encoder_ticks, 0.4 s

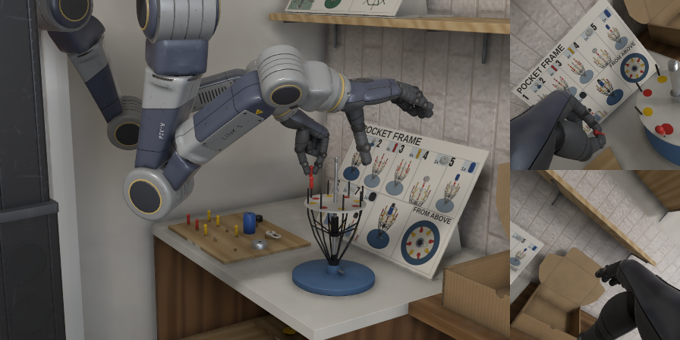R joints -74 15 135 137 45 -78 -46, 380 -359 377, 57 -10 -82, 81 -14 58, 96, tips 15 -12 123, 21 106 124, 4 106 125, -13 107 122, -28 104 102. L joints 10 36 -44 79 13 -70 19, 576 36 214, 0 0 -100, -96 28 0, 0, tips 16 -38 124, 16 -55 125, 7 -45 63, -10 -42 56, -22 -42 51. Torso joints 716. Base. Camera -487 -1110 597, 60 76 -24, 78 -62 0
1209,2215,3586,3609,2560,1156,1526,96,15,-12,123,21,106,124,4,106,125,-13,107,122,-28,104,102,2160,2459,1552,2946,2201,1250,2262,0,16,-38,124,16,-55,125,7,-45,63,-10,-42,56,-22,-42,51,716,0,0,2048

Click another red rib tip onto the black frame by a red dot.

1210,2214,3587,3609,2561,1154,1525,96,15,-12,123,21,106,124,4,106,125,-13,107,122,-28,104,102,1988,2574,1568,2851,2190,1215,2382,0,17,-51,119,19,-42,120,7,-45,63,-11,-42,56,-22,-42,51,716,0,0,2048
